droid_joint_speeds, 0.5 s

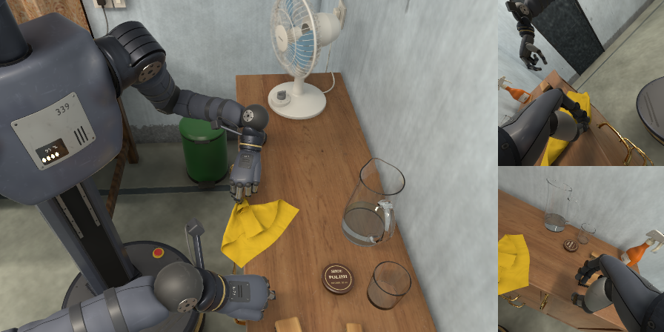R joints 76 20 -90 91 -110 46 -146, 524 85 132, -18 19 -96, 71 70 0, 24, tips 15 27 124, 24 67 125, 6 67 125, -10 40 66, -21 39 59. L joints -29 24 30 123 -102 85 114, 293 304 37, 8 -14 -99, -49 86 -16, 0, tips 15 -38 124, 23 -45 124, 7 -49 125, -10 -43 56, -22 -42 51. Torso joints 742. Camera 744 -152 859, -45 50 -74, 74 67 0

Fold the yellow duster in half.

[0.00, 0.00, 0.00, 0.00, 0.00, 0.00, 0.00, 0.74, 0.000, 0.000, 0.000, 0.000, 0.000, 0.000, 0.000, 0.000, 0.000, 0.000, 0.000, 0.000, 0.000, 0.000, 0.000, 0.00, 0.14, 0.11, -0.18, 0.16, 0.10, -0.19, 1.00, 0.000, 0.000, 0.000, 0.000, 0.000, 0.000, 0.000, 0.000, 0.000, 0.000, 0.000, 0.000, 0.000, 0.000, 0.000, 0.000]
